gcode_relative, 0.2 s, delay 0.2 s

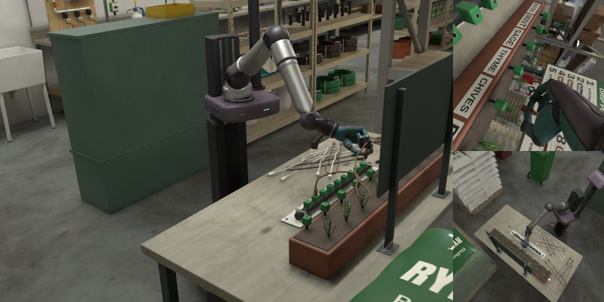R 752 159 184, 91 5 -42, -6 100 -2, 0, tips 18 36 106, 18 57 108, 7 45 62, -10 43 56, -22 41 51. Base. Camera 1933 -892 845, -85 37 -38, 42 91 -6

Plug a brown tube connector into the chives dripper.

G91 G1 X5.9 Y0.5 Z-4.0 A0.0 B0.0 C0.0 S0.0
